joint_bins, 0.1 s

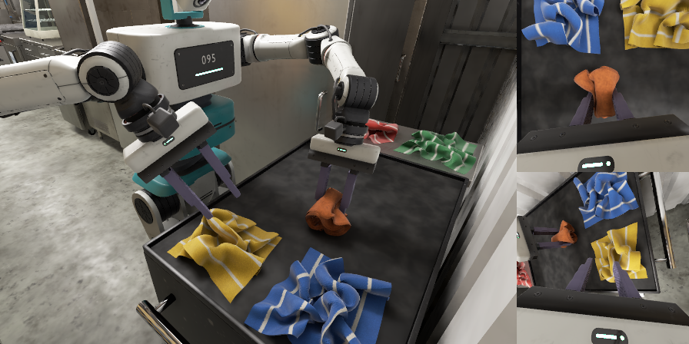R joints 112 79 -99 120 -74 71 66, 428 -260 1071, 27 38 -89, -35 -82 -46, 50. L joints 99 1 -107 57 -66 68 -29, 560 -68 976, 4 -25 -97, -99 -17 0, 38. Torso joints 401. Base. Camera 732 -537 1382, -52 67 -53, 79 62 0

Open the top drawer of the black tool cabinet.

128 128 128 128 128 128 128 100 128 128 128 128 128 128 128 56 128 128 128 128
